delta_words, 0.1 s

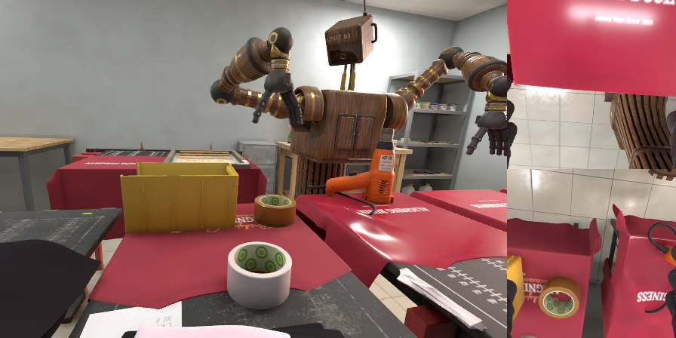R 75 -3 799, 1 100 -4, 91 0 41, 126, tips 0 -75 145, 23 74 147, 0 74 147, -23 74 147. L 885 76 921, 0 100 0, -97 0 -23, 126, tips 0 76 145, 23 -74 147, 0 -74 147, -23 -74 147. Camera 247, 1 20 98, 100 -5 0

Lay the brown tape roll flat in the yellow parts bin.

R left 2 down 2 near 11 tipnear 1 ccw 6 L right 0
